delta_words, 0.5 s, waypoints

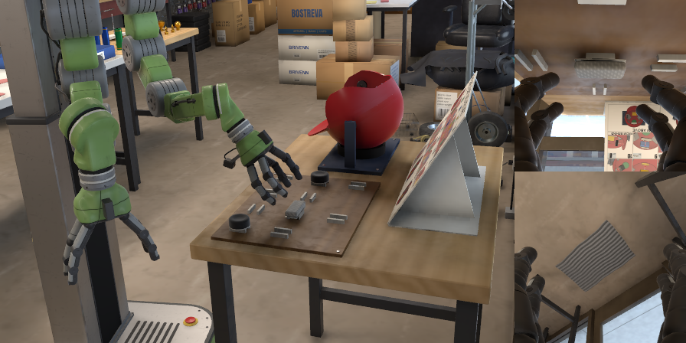R -292 534 969, 0 100 0, 88 0 47, 126, tips 18 -74 147, 18 74 147, -18 74 147, -18 -74 147. L 31 558 1323, 58 78 -23, 38 -1 93, 85, tips 18 51 147, 18 -50 146, -18 -50 147, -18 50 147. Base. Camera 629, -2 36 93, 100 6 0

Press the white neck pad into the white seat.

R right 0 tipaway 0 L right 19 down 15 near 8 tipaway 0 close 7t500495500i500505500m500504500r500496500 B500500500
